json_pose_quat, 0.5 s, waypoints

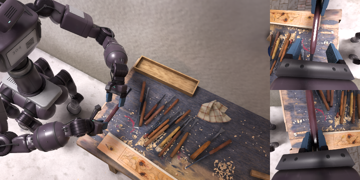R 737 -82 152, 25 63 -74, 95 0 32, 20. L 726 49 179, 22 -67 -71, -95 2 -31, 74. Camera 1112 -437 1321, -25 45 -86, 86 51 2
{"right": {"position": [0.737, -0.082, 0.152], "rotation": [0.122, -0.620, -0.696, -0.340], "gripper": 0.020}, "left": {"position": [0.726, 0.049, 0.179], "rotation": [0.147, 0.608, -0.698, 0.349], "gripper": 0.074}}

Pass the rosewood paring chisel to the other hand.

{"right": {"position": [0.737, -0.083, 0.152], "rotation": [0.126, -0.617, -0.697, -0.343], "gripper": 0.000}, "left": {"position": [0.737, 0.032, 0.152], "rotation": [0.145, 0.609, -0.699, 0.346], "gripper": 0.006}}
